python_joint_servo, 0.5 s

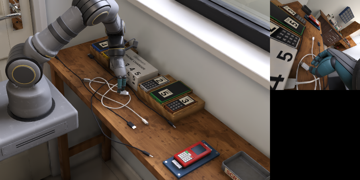R joints 28 44 49 110 125 -81 -13, 402 -7 839, 1 4 -100, -46 -89 -4, 9, tips 14 31 102, 17 50 104, 4 55 104. Torso joints 531. Base. Camera -267 -941 1689, 50 63 -60, 81 -59 5
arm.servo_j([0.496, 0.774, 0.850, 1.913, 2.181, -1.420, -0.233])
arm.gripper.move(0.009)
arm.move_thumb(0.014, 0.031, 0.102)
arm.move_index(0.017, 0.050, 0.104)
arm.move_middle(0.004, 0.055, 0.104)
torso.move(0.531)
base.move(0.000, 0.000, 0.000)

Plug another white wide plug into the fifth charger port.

arm.servo_j([0.818, 0.711, 0.967, 2.030, 2.262, -1.108, -0.440])
arm.gripper.move(0.020)
arm.move_thumb(0.013, 0.023, 0.105)
arm.move_index(0.018, 0.055, 0.106)
arm.move_middle(0.004, 0.056, 0.105)
